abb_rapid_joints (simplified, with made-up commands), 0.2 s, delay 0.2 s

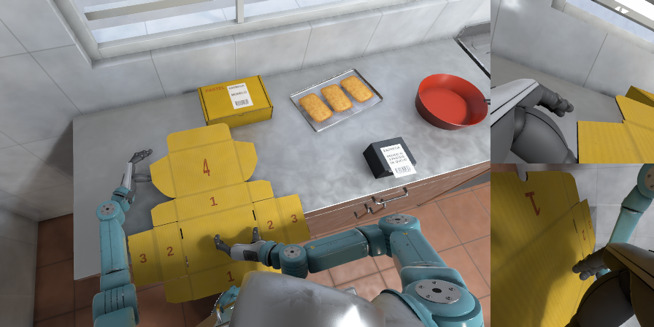R joints 35 34 -90 125 -16 -52 0, 318 7 932, 73 4 -68, -2 100 3, 96, tips 15 -12 123, 21 106 124, 4 107 125. L joints 30 16 -4 50 97 -35 -19, 626 222 931, 34 -85 -40, -94 -34 -9, 96, tips 15 12 123, 21 -102 126, 4 -107 125. Torso joints 419. Base. Camera 147 39 1777, 43 -13 -89, -26 -97 1
T_ROB_R: MoveAbsJ [34.7,33.9,-90.3,125.5,-15.6,-52.3,0.5], v10, fine, tool0;
T_ROB_R: g_MoveTo 96.0;
T_ROB_R: Set_thumb [15.4,-12.3,122.9];
T_ROB_R: Set_index [21.0,106.4,124.0];
T_ROB_R: Set_middle [4.3,106.6,125.2];
T_ROB_L: MoveAbsJ [30.2,15.6,-4.5,50.4,96.8,-35.2,-18.8], v10, fine, tool0;
T_ROB_L: g_MoveTo 96.0;
T_ROB_L: Set_thumb [15.1,12.3,123.0];
T_ROB_L: Set_index [20.9,-101.6,125.5];
T_ROB_L: Set_middle [3.8,-106.7,125.1];
Set_torso [418.6];
Set_base [0.0,0.0,0.0];

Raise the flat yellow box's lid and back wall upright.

T_ROB_R: MoveAbsJ [34.5,32.9,-89.2,117.0,-21.3,-44.6,3.2], v200, fine, tool0;
T_ROB_R: Set_thumb [15.0,-12.0,123.1];
T_ROB_R: Set_index [21.2,105.6,124.3];
T_ROB_L: MoveAbsJ [30.3,15.5,-4.4,50.0,97.0,-35.4,-19.2], v10, fine, tool0;
T_ROB_L: Set_thumb [15.1,12.0,123.1];
T_ROB_L: Set_index [21.2,-105.6,124.2];
T_ROB_L: Set_middle [4.6,-106.8,125.0];
Set_torso [419.4];
Set_base [0.1,0.0,0.0];
